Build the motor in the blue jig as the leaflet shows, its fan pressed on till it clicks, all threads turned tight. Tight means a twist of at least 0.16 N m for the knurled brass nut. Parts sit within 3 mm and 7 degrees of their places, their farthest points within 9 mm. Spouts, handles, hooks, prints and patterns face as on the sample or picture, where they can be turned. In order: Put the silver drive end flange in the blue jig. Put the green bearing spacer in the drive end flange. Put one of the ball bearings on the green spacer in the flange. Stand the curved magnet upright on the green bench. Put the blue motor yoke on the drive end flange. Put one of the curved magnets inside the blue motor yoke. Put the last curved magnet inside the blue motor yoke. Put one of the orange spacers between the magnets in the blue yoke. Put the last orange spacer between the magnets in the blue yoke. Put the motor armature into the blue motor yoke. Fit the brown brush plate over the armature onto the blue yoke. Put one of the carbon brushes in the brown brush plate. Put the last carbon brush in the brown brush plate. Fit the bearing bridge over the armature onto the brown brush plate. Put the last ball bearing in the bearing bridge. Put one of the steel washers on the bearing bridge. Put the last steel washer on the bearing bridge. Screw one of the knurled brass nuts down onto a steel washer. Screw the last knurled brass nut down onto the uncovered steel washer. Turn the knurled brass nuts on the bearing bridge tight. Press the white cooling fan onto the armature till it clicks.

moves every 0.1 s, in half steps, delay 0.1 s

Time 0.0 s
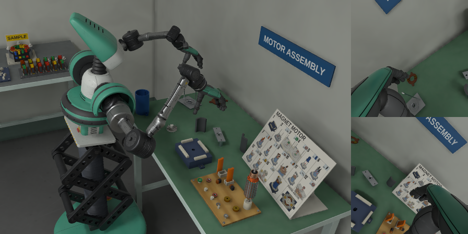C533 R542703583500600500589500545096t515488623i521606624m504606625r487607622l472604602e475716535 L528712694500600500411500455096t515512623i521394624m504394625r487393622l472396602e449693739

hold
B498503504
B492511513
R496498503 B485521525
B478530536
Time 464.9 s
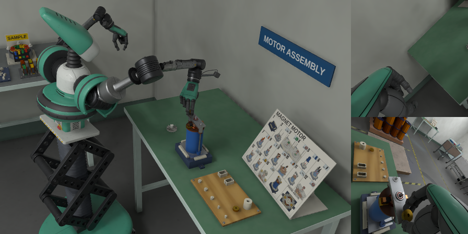C533 R528732623500600499467499405017t512527624i524558625m507561625r490542556l478542551e481665588 L432707742499600499403499474008t515469624i515437626m507456574r490460566l478461559e349712763

hold
Rt504514496i499495498m499495498
Rt501505499i499498499m500498499
Rt500499500i500501500m500501500
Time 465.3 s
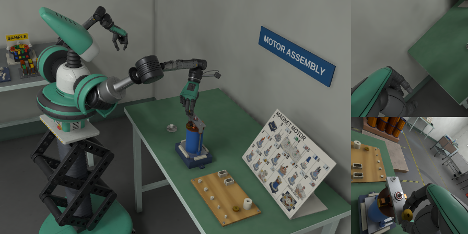C533 R528732623500600499465499406018t513527624i524559625m506561625r489543556l478542551e481665589 L431707742499600499403499474008t515469624i515437626m507456574r490460566l478461559e349712763

Rt500499500i500501500
Rt500499500i500502500m500502500
Rt500499500i500503500m500503500
R500500498t500498500i500504500m500504500
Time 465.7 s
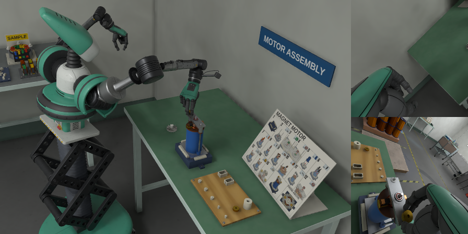C533 R528732623500600498465499406022t512524624i524560625m506562625r489543556l478542551e481665589 L432707742499600499403499474008t515469624i515437626m507456574r490460566l478461559e349712764

hold
R498500498500496500500
R496498503500476500500
R497498505502448498500
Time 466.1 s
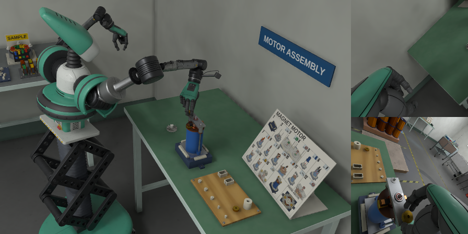C533 R528732623500600498466498406028t512522624i524564625m506566625r489543556l478542551e481665588 L432707742499600499403499474008t515469624i515437626m507456574r490460566l478461559e349712763

R497500505502420498500t501501500i500502500m500502500r500499502l500499501
R496500501500400500500t502503500i500504500r501497503l500498504
R498500500500390500500t502503500r500498506l501497504
R498500500502388500500t502503500r500499505l501499505
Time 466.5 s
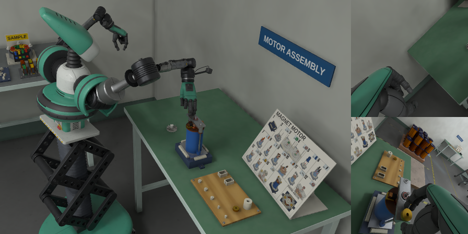C533 R528732623501600498519498402029t513523624i524566625m506568625r490541558l478541552e477664580 L431707742499600499403499474008t515469624i515437626m507456574r490460566l478461559e349712763

R498500500500388500500r500499504
R498502502500390500500r500499503l500500503e464562401
R499502506500392500500r500500502e447540417
R497498507500392500500r500500502l500500502e435526429
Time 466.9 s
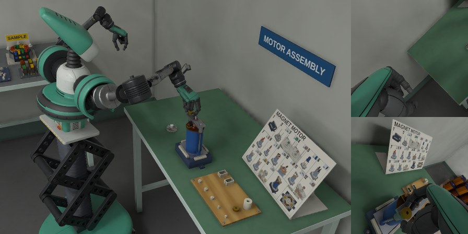C533 R528732623501600499585499447027t515525624i524568625m506568625r490540564l478539557e470674559 L432707742499600499403499474008t515469624i515437626m507456574r490460566l478461559e349712763

R496498503500394500500r500501502
R498498500500398500500l501500501
R500498500500400498500e462534463
R502498500502402498500
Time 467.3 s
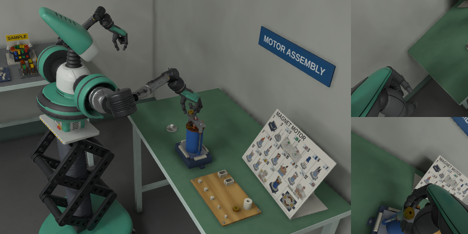C533 R527732623500600498597500523028t515525624i524568625m506569625r490540566l478539559e457680546 L431707742499600499403499474008t515469624i515437626m507456574r490460566l478461559e349712763

R502496500500404500500e509560482
R502496500500404500500
R502500500500404498500
R502500500500434498500
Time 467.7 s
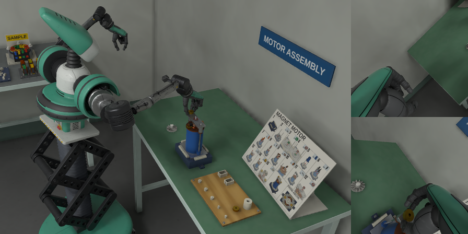C533 R528732623501600499559501581027t515525624i524568625m506568625r490540566l479539559e458691542 L431707742499600499403499474008t515469624i515437626m507456574r490460566l478461559e349712763

hold
hold
R498498500500500500500
hold
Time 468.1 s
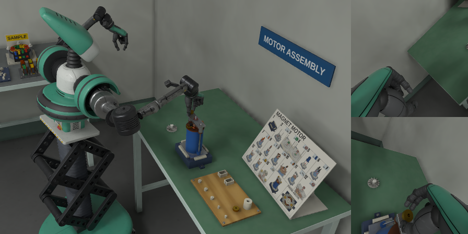C533 R528732622501600499533501594028t515525624i524568625m506568625r490540566l479539559e462695543 L432707742499600499403499474008t515469624i515437626m507456574r490460566l478461559e349712764

Rt500503500m500498500
R503498495500502500500t500505500i500497500m500495500
R505498493500508502500t500501500
R505498495500540502500t500499500i500497501m500495500e482490491
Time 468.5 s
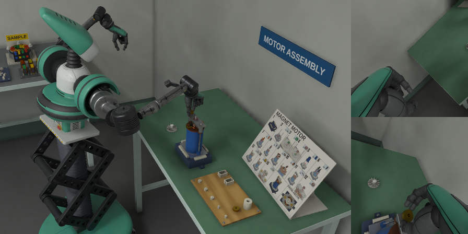C533 R528732622501600499534501594025t515526625i524567625m506566625r490540566l479539559e462695543 L432707742499600499403499474008t515469624i515437626m507456574r490460566l478461559e349712763

R502500498498576502500i500497501m500495500
R498500498498596500500i500496500m500501500
R496502501500600498500i500493500m500502500
R498502500500600498500t500507499i499496499m500496499r500500499
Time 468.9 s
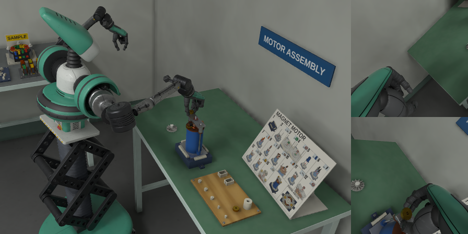C533 R529732621499600499573501569023t515526625i524564626m506563626r490540566l479539559e457690542 L432707742499600499403499474008t515469624i515437626m507456574r490460566l478461559e349712763

R500502498498604500500t501513497i498494498m500491498r500500497l500500498
R502502498500602500500t501518495i498492496m499489496
R501500496500584500500t501515495r500500497l501500497e561522533
R501500496500566500500r500500497
